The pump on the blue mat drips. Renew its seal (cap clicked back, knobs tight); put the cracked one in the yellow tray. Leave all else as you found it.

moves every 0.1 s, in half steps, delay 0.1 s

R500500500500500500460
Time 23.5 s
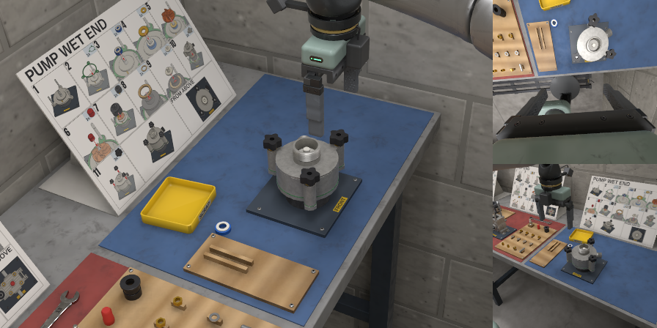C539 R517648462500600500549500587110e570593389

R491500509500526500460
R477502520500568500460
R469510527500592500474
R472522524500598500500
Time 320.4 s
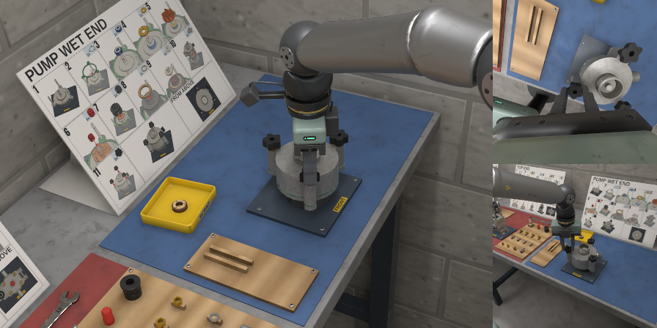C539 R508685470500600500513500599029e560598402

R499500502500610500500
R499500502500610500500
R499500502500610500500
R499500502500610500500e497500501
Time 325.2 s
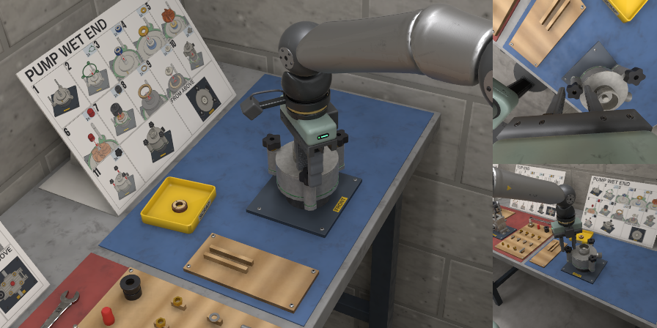C539 R507685470500600500455500589038e560598403

R502500501500400500500
R500500500500438500500
R498500499500478500500
hold
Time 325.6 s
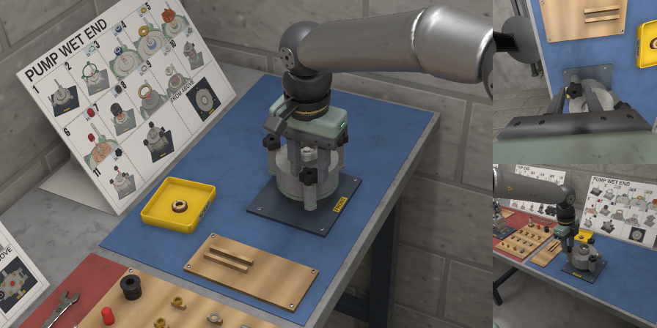C539 R507685470500600500413500549038e562598404

R500500500500500500463
hold
hold
hold
R499500502500508500500
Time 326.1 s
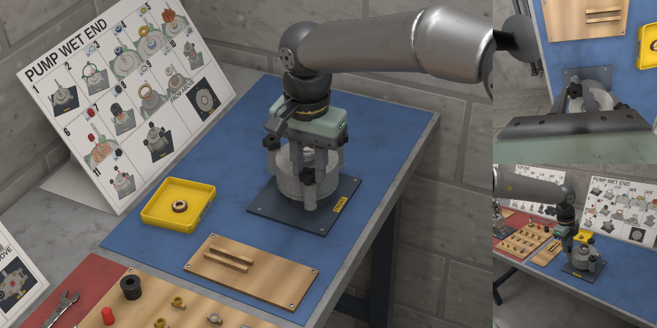C539 R507685470500600500413500549029e562598404

R499500502500544500500
R499500502502584501500
R499500502500602500500
R499500502500604500500
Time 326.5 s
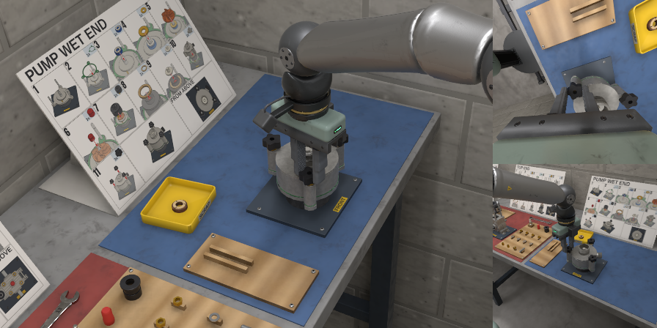C539 R507685470500600500433500574029e561598403

R499500502500602500500
R499500502500604500500
R499500502500604500500
R499500502500604500500
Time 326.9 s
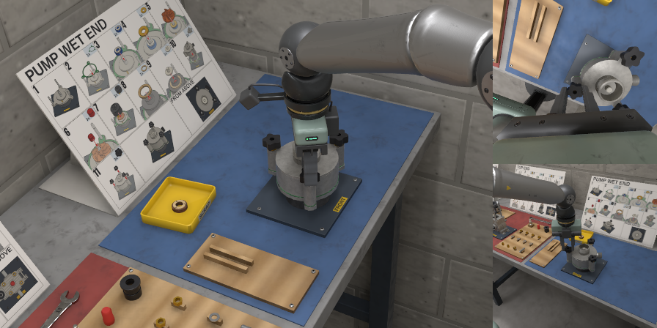C539 R507685470500600500506500600029e560598402

R499500502500604500500
R499500502500602500500
R499500502500604500500
R499500502500604500500e500500500
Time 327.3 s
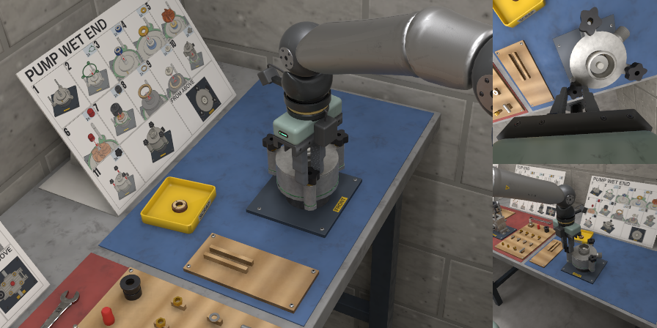C539 R507685470500600500575500566029e558598401

R499500502500604500500
R499500502500604500500
R499500502500604500500
R499500502500604500500
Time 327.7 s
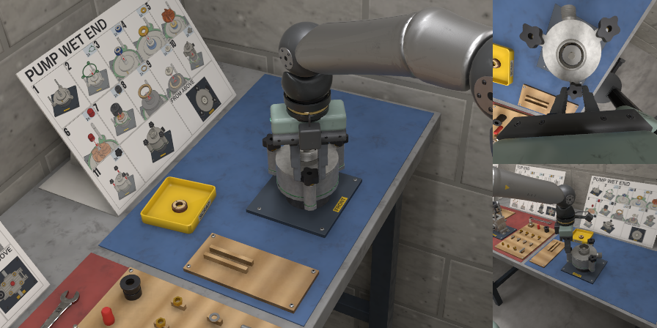C539 R507685470500600500600500492029e558598400

R499500502500602500500
R499500502500602500500
R499500502500604500500
R499500502500602500500
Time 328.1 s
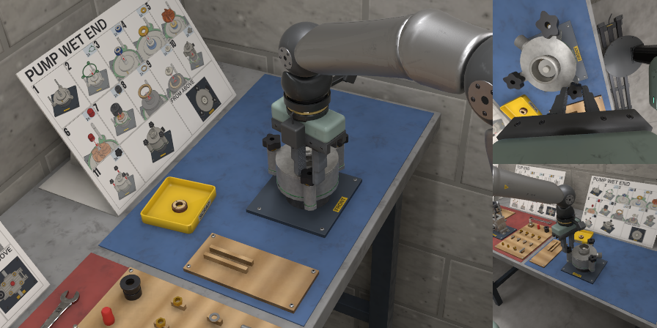C539 R507685470500600500565500424029e556598399

R499500502500584500500
R499500502500564500500
R499500502500556500500
R499500502500556500500
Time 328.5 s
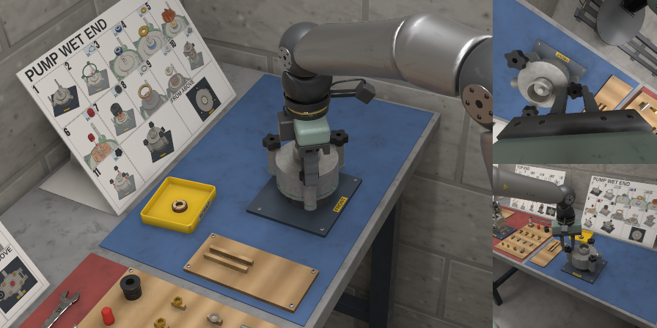C539 R507685470500600500507500400029e554598398

R499500502500556500500
R499500502500556500500
R499500502500556500500
R499500502500554500500
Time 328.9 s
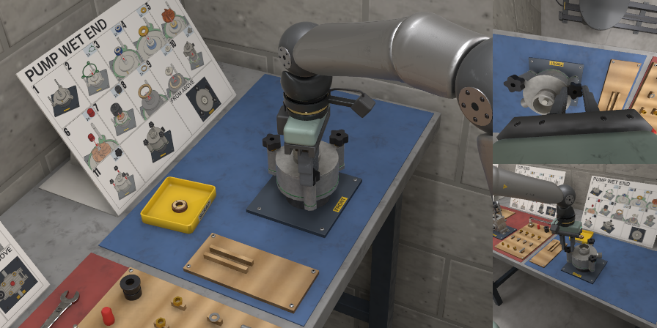C539 R507685470500600500466500406029e553598398

R500500500502534501500
R500500500502514501500
hold
hold
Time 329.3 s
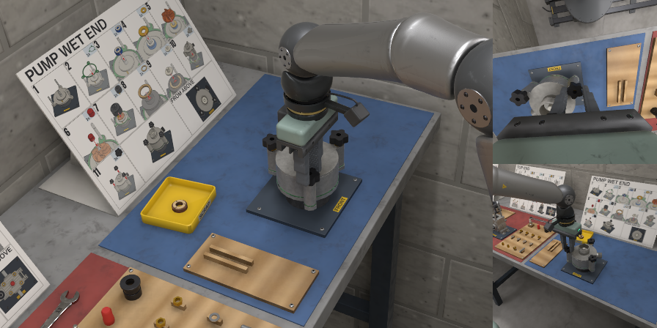C539 R507685470500600500445500416029e553598397

R500500500500506500512
hold
hold
hold
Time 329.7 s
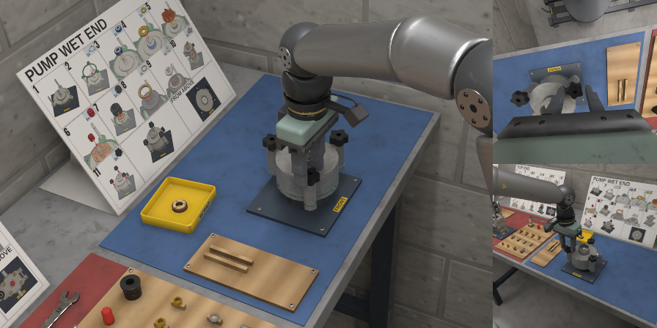C539 R507685470500600500444500417041e553598397

hold
hold
R500480500
R502458501500494500529
R503436499500468500500
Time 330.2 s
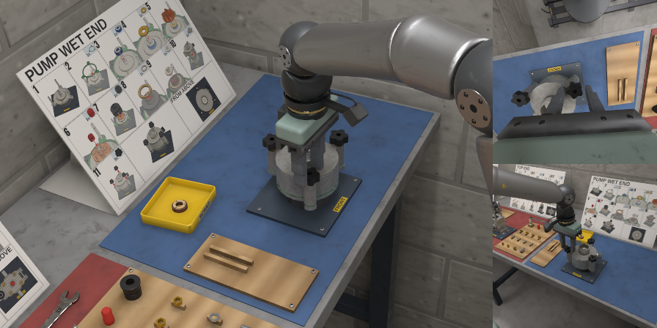C539 R507683470500600500443500418041e554598397

R503422499498440499500
R507414499498426499500
R514414498500424500500
R528422494500426500500
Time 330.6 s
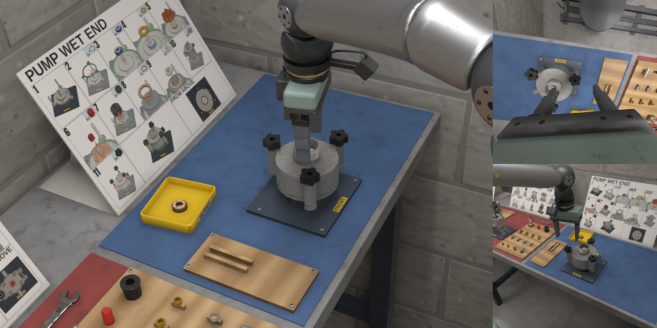C539 R508667470500600500479500402070e557597395

R539434493500428500500
R547462492500438500500
R547492492500452500500
R530502495500472500500
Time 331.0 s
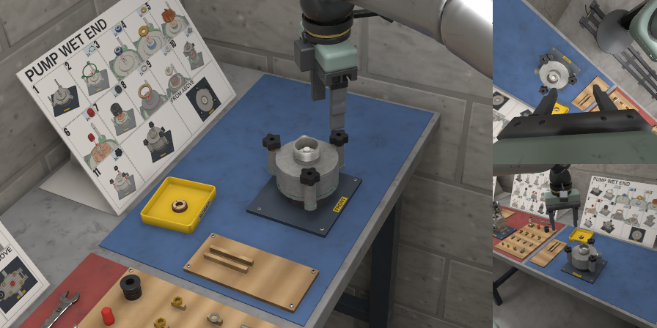C539 R516653469499600500532501405070e564595392

hold
hold
hold
hold
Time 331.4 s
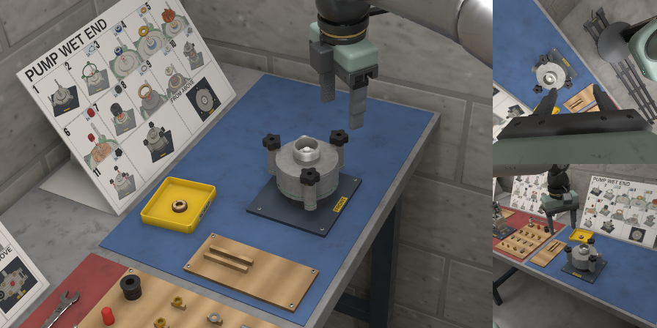C539 R520653468499600500543501410070e567594390

hold
hold
hold
hold
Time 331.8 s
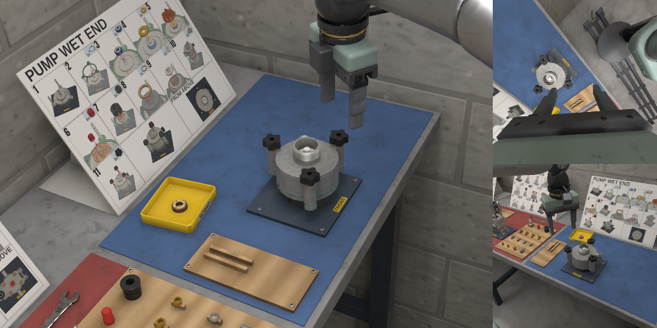C539 R520653468499600500543500410070e567594390

hold
hold
hold
hold
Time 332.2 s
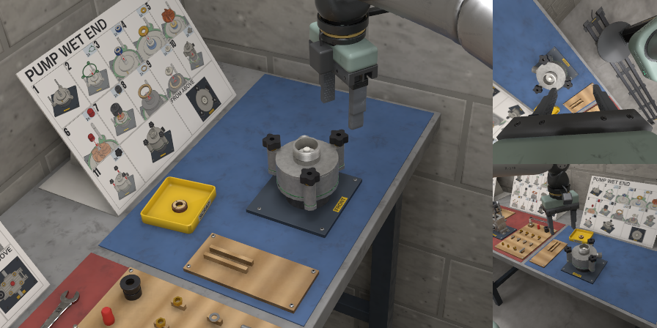C539 R520653468499600500543500410070e567594390

done
